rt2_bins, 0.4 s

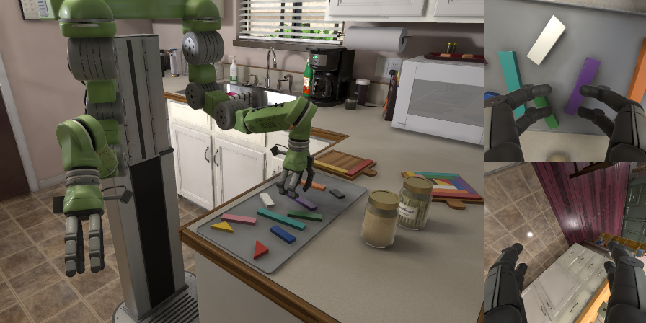R 468 -463 1090, 51 -35 -79, 72 -32 61, 126, tips 18 -74 147, 18 74 147, -18 74 147, -18 -74 147. L 529 143 1010, -1 1 -100, -7 100 1, 37, tips 18 27 131, 18 -27 130, -18 -27 130, -18 27 131. Base. Camera 1008 -638 1517, -61 68 -41, 75 66 0

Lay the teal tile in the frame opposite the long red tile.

0 128 128 128 128 128 128 0 128 128 128 128 128 128 128 128 128 128 128 128 138 69 122 128 127 133 180 128 128 128 128 128 128 128 128 128 128 128 128 128 128 128
